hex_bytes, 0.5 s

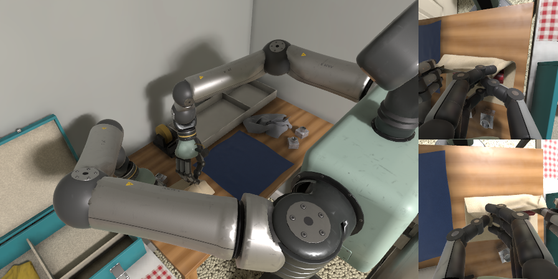R -72 796 646, 10 92 -38, -71 -20 -68, 0, tips 0 -6 142, 23 4 145, 0 11 147, -23 5 145. L -173 794 546, 45 89 -3, -67 32 -67, 0, tips 0 -6 139, 23 5 141, 0 -17 149, -23 6 141. Base. Camera 886, -2 69 72, 100 3 0

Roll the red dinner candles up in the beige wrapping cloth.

6CB7E185D80F8947F7FFF8008008008008008008008008008008008006CE83B8547FA89A80DFFF800800800800800800800800800800800800800800800
